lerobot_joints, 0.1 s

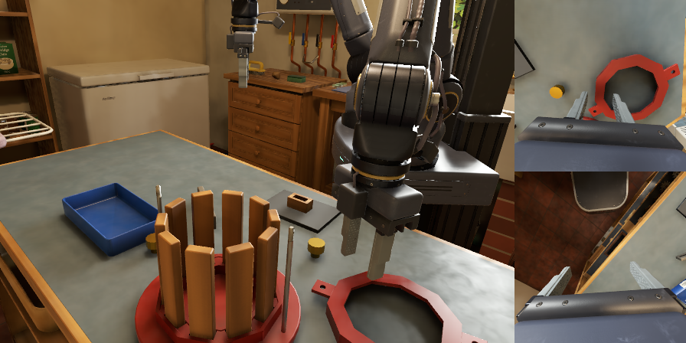R joints -27 31 4 90 -21 71 40, 444 -37 1022, 0 0 -100, 0 100 0, 110. L joints 17 21 -50 106 11 42 -44, 253 542 878, 1 0 -100, -43 90 0, 46. Torso joints 495. Base. Camera 402 954 1180, 0 -92 -40, -100 -1 3
{"right_j1.pos": -27.0, "right_j2.pos": 30.9, "right_j3.pos": 4.4, "right_j4.pos": 89.6, "right_j5.pos": -20.5, "right_j6.pos": 71.4, "right_j7.pos": 39.7, "right_grip.pos": 100, "left_j1.pos": 16.8, "left_j2.pos": 20.8, "left_j3.pos": -50.5, "left_j4.pos": 105.8, "left_j5.pos": 10.6, "left_j6.pos": 42.5, "left_j7.pos": -44.1, "left_grip.pos": 42, "t1.pos": 495.2, "forward.pos": 0.0, "left.pos": 0.0, "turn_left.pos": 0.0}

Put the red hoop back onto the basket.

{"right_j1.pos": -27.0, "right_j2.pos": 31.0, "right_j3.pos": 4.4, "right_j4.pos": 89.6, "right_j5.pos": -20.5, "right_j6.pos": 71.5, "right_j7.pos": 39.7, "right_grip.pos": 100, "left_j1.pos": 18.6, "left_j2.pos": 22.3, "left_j3.pos": -49.1, "left_j4.pos": 106.1, "left_j5.pos": 12.2, "left_j6.pos": 40.9, "left_j7.pos": -45.5, "left_grip.pos": 42, "t1.pos": 495.1, "forward.pos": 0.0, "left.pos": 0.0, "turn_left.pos": 0.0}
